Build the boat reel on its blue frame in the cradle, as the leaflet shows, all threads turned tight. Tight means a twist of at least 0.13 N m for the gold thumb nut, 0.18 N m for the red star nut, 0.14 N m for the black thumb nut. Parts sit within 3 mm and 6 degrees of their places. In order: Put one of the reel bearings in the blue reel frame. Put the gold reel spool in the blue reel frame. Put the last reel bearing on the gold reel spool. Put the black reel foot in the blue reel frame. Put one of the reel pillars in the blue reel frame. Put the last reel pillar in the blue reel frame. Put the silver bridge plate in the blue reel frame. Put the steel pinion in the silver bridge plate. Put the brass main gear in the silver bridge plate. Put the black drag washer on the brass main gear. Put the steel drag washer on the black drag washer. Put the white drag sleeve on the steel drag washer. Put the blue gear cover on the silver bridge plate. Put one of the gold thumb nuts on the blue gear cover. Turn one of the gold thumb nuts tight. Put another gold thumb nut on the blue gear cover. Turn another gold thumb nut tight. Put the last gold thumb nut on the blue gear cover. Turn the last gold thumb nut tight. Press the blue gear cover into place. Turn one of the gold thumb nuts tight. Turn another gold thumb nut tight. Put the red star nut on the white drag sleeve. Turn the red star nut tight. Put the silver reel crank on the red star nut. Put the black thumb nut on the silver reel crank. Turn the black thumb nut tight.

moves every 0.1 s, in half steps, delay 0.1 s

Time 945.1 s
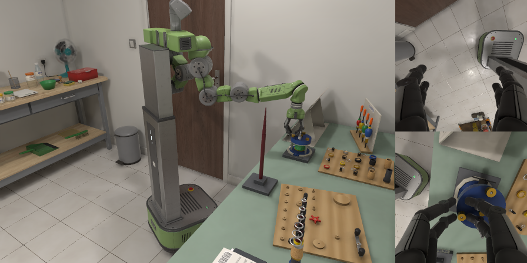C524 R627670619500600500595500468018t518483647i518516647m482518647r482482647e552614636 L412671791500600500547500412126t518574647i518426647m482426647r482574647e456630732

R488498500498436500500
R482498500498404500500
R480498498500392500500
R482498496500392500500e492526498
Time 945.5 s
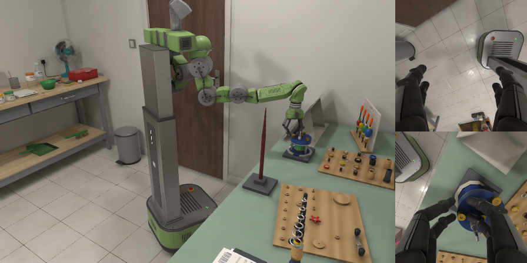C524 R626670619500600499600500507019t518482647i518518647m482518647r482482647e551616637 L412671791500600500547500412126t518574647i518426647m482426647r482574647e456630732

R484498492500392500500e494528498 Le500502500
R486498490500392502500e496524496
R488496488500392500500e498520494 Le500498500
R490500486500392500500
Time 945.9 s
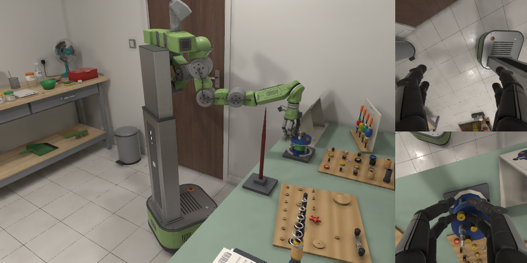C524 R622670618500600500566500575020t518482647i518518647m482518647r482482647e549622636 L412671791500600500547500412126t518574647i518426647m482426647r482574647e456630732

R492500484498394500500
R496498484498394500500
R500498484500392500500
R502498488500414500500
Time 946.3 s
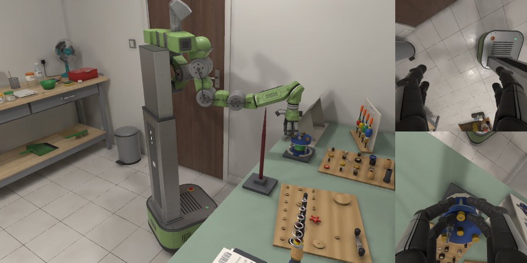C524 R621670614501600500495500600020t518482647i518518647m482518647r482482647e549626635 L412671791500600500547500412126t518574647i518426647m482426647r482574647e456630732

R500498494500456500500
hold
hold
hold
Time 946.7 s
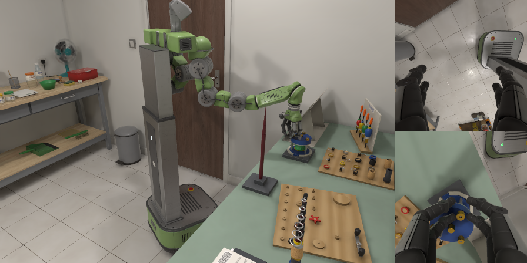C524 R622670613500600500457500590020t518482647i518518647m482518647r482482647e550627634 L412671791500600500547500412126t518574647i518426647m482426647r482574647e456630732

Rt500505500i500495500m500495500r500505500
hold
Rt500505500i500495500m500495500r500503500
Rt500501499i500497499m500497499r500504498
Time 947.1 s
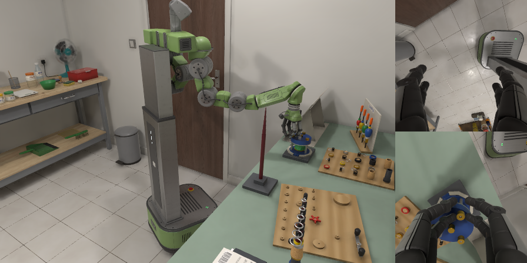C524 R622670613500600500458500591012t518487647i518515647m482515647r482483647e550627634 L412671791500600500547500412126t518574647i518426647m482426647r482574647e456630732

Rt500503498i500494497m500493497r500509496
Rt500506497i500489495m500488495r500514494
R496498504500524500500t500506497m500488495
R494498510500564500500m500489495r500514495
R494498514500594500500i500497499
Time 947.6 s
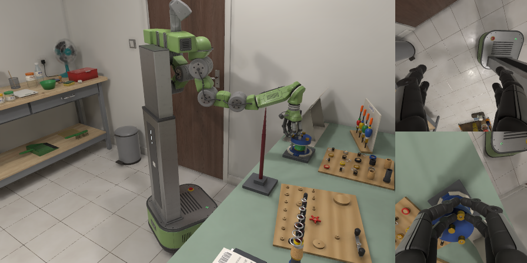C524 R622670613500600500469500595000t518492644i518505643m482514646r482485646e549626634 L412671791500600500547500412126t518574647i518426647m482426647r482574647e456630732

R498498516500606500500t500496502i500506502m500498499r500504499e494486508
R500498516500608500500e500490508
R502498516500608500500
R506498514500608500500t500502499i500498499m500492497r500509497
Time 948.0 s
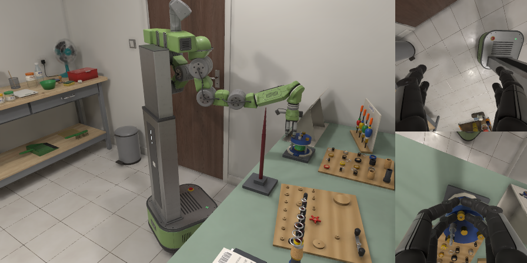C524 R622670616500600500533500594003t518489645i518508644m482515646r482485646e549624636 L412671791500600500547500412126t518574647i518426647m482426647r482574647e456630732

R510498512500608500500t500506497i500492497m500488495r500513495
R512498510500608498500
R512498506500608498500i500495498
R512496504500608498500t500499501i500501501m500492498r500508497
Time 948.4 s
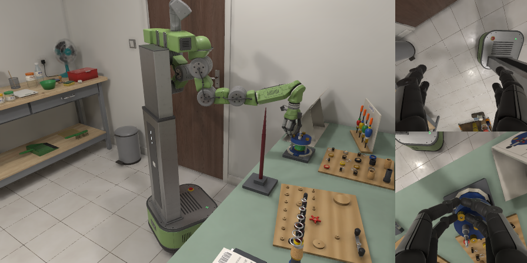C524 R624670619500600499590500544000t518492644i518506643m482514646r482486646e550619637 L412671791500600500547500412126t518574647i518426647m482426647r482574647e456630732

R514496500500608500500t500496502i500506502m500497499r500503499
R510498498500586500500t500495502m500497499
R504498498500544498500t500494502i500507502m500499500r500500499
R498496500500512498500t500494501i500508502m500502500r500498500
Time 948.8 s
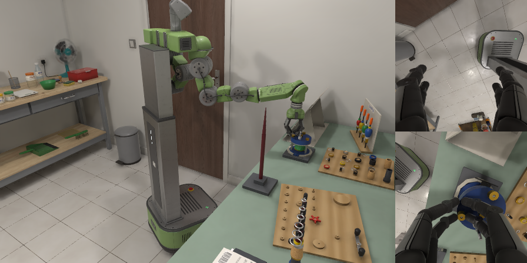C524 R627670619499600500596501473004t518489645i518509644m482515646r482485646e552613637 L412671791500600500547500412126t518574647i518426647m482426647r482574647e456630732

Rt500494501i500507502r500497500
Rm500502500r500497501
hold
R494498500500476500500
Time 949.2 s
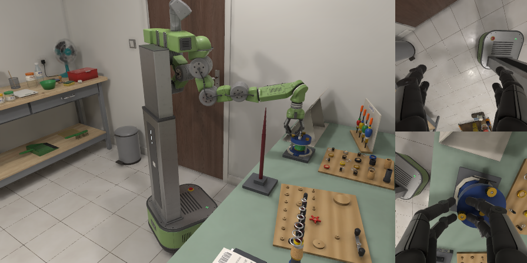C524 R627670619500600500595500468018t518482647i518517647m482518647r482483646e552613637 L412671791500600500547500412126t518574647i518426647m482426647r482574647e456630732

R488498502500436500500e492520502
R484498500500404500500e490530502 Le500502500
R482500498500394500500
R482498496500392500500
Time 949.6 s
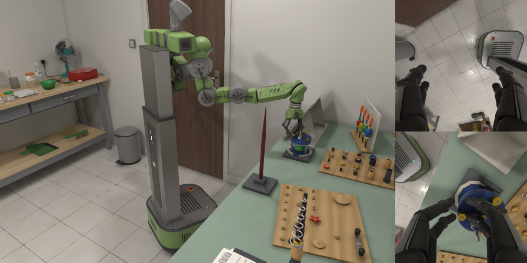C524 R625670619500600500599500517020t518482647i518517647m482518647r482482647e550618637 L412671791500600500547500412126t518574647i518426647m482426647r482574647e456630732

R482500494500392502500
R486498490500392500500
R488498488500392500500
R490498484500392500500
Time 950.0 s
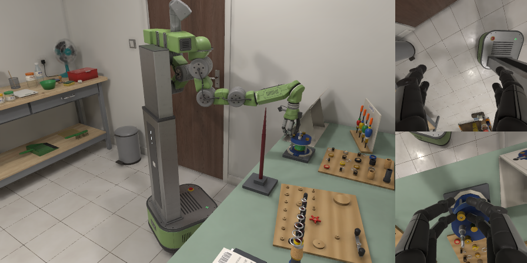C524 R622670618500600500566500575020t518482647i518517647m482518647r482482647e549621636 L412671791500600500547500412126t518574647i518426647m482426647r482574647e456630732

R492498484498392500500
R496498484498392500500
R500498484500392500500e512522492 Le500498500
R502498488500416500500
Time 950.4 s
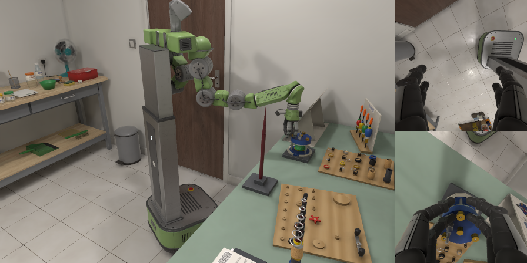C524 R621670614500600500485501599020t518482647i518517647m482518647r482482647e549626634 L412671791500600500547500412126t518574647i518426647m482426647r482574647e456630732

R500500494500458500500
hold
hold
R496496500498500500500
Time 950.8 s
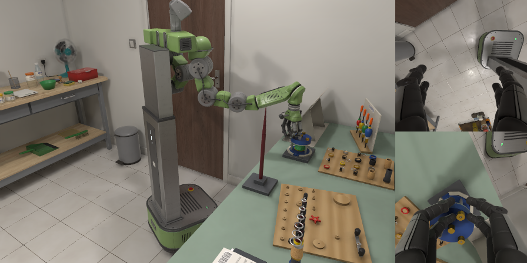C524 R622670613500600500458500591020t518482647i518517647m482518647r482482647e550627634 L412671791500600500547500412126t518574647i518426647m482426647r482574647e456630732

hold
R498498500500500500500
Rt500505500i500495500m500495500r500506500
hold
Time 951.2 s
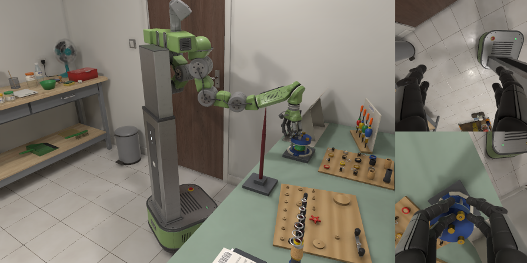C524 R622670613500600500457500591020t518482647i518517647m482518647r482482647e550627634 L412671791500600500547500412126t518574647i518426647m482426647r482574647e456630732

Rt500505500i500495500m500495500
Rt500501499i500497499m500497499r500504498
Rt500503498i500494497m500493497r500509496
Rt500506497i500489495m500488495r500514494
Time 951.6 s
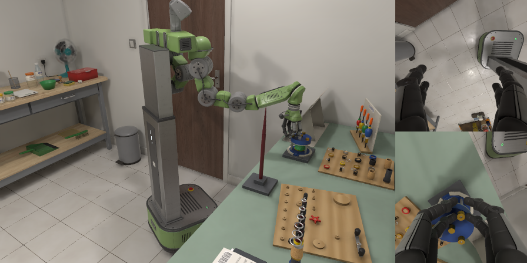C524 R622670613500600500458500591009t518487646i518512646m482515647r482484647e550627634 L412671791500600500547500412126t518574647i518426647m482426647r482574647e456630732

R496498504500522500500t500506497m500488494r500514494
R496498510500564500500m500489495
R496498516500596500500m500489495
R496496518500606498500t500496502i500506502m500497499r500504499
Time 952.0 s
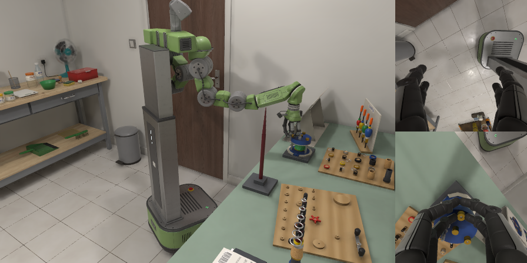C524 R621670614500600500495500600000t518491644i518505643m482514646r482485646e549625635 L412671791500600500547500412126t518574647i518426647m482426647r482574647e456630732

R500496518500608498500
R504496516500608500500
R506498514502608500500t500502499i500498499m500492497r500510496e504482504
R508498512500608498500t500506497i500492497m500488495r500514494e506486504
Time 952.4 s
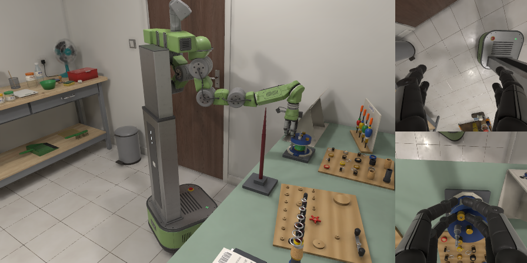C524 R622670617500600499559501581006t518488646i518510645m482515646r482484647e549622636 L412671791500600500547500412126t518574647i518426647m482426647r482574647e456630732

R512498510500608498500
R512496506500608500500t500503499i500495498r500513495
R512496504500608500500t500499501i500501501m500492498r500509497
R514496500500608498500t500496502i500506502m500497499r500504499
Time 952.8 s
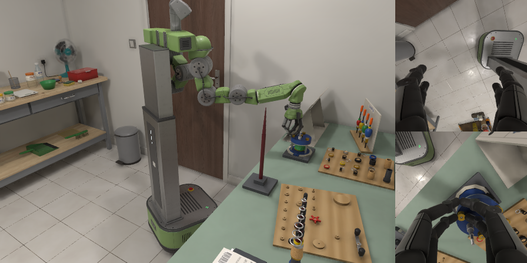C524 R625670619500600500599501516000t518491644i518505643m482515646r482486646e550618637 L412671791500600500547500412126t518574647i518426647m482426647r482574647e456630732

R510498498500584498500t500496501i500506502m500497499r500503499
R504498498500544498500t500495501i500508502m500499499r500500499
R498498500t500494501i500508502m500502500r500498500
Rt500495501i500508502m500502500r500497500
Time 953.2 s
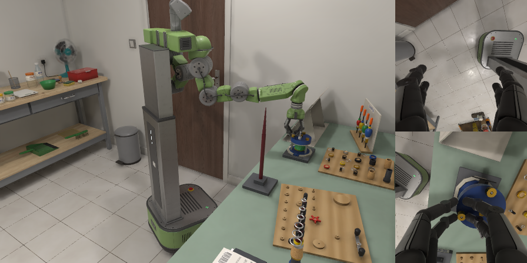C524 R627670619500600500595500468009t518487645i518511645m482516646r482485646e552614636 L412671791500600500547500412126t518574647i518426647m482426647r482574647e456630732

Rm500502500r500497500
hold
R494498502500476500500r500499500
R488498502500436500500
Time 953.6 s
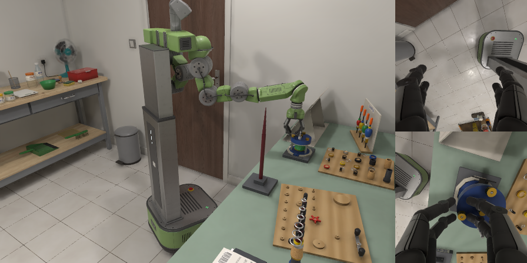C524 R627670619500600500597499474019t518483646i518518647m482518646r482482646e552614637 L412671791500600500547500412126t518574647i518426647m482426647r482574647e456630732

R482498500500404500500e490524500
R482498498500394500500e490526500
R482498496500392502500e492526498 Le500502500
R484498492500392502500
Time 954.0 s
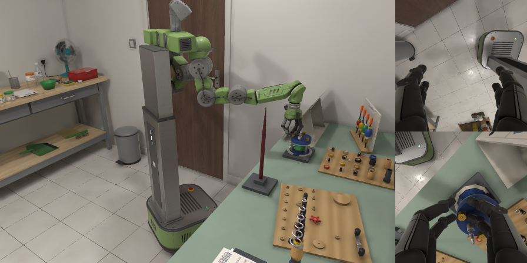C524 R624670619500600500590500544019t518483646i518518647m482518646r482482646e549619637 L412671791500600500547500412126t518574647i518426647m482426647r482574647e456630732

R486500490500392500500
R488500488500392500500
R490498486500392500500
R492498484500394500500
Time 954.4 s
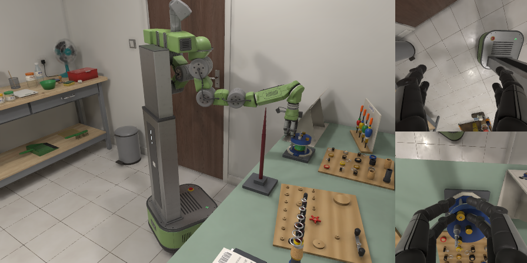C524 R622670617500600500542500591019t518483646i518518647m482518646r482482646e548622636 L412671791500600500547500412126t518574647i518426647m482426647r482574647e456630732

R496496484500394500500
R500498484498392500500
R502498488498414500500
R500498492500456500500
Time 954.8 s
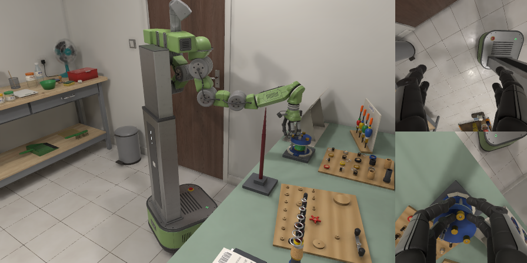C524 R622670613500600500462500593019t518483646i518518647m482518646r482482646e550626634 L412671791500600500547500412126t518574647i518426647m482426647r482574647e456630732

R498498498
hold
hold
hold
Rt500502500i500497500m500498500r500502500
